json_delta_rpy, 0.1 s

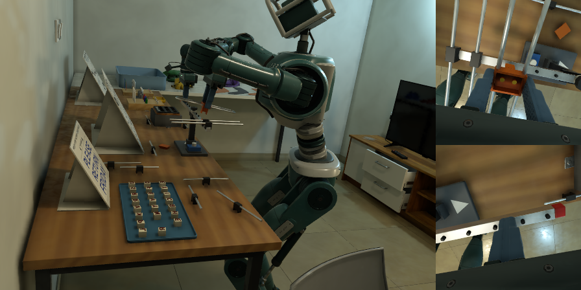R 467 -268 176, 0 -1 -100, 36 -93 1, 0. L 344 22 228, 19 5 -98, 36 -93 2, 39. Base. Camera 215 1417 509, 5 -95 -30, -99 -8 11

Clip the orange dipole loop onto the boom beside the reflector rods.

{"left": {"position": {"x": 0.2, "y": -0.2, "z": -5.3}, "rotation": {"roll": 0.5, "pitch": -0.1, "yaw": -0.2}, "grip": 0.00}}
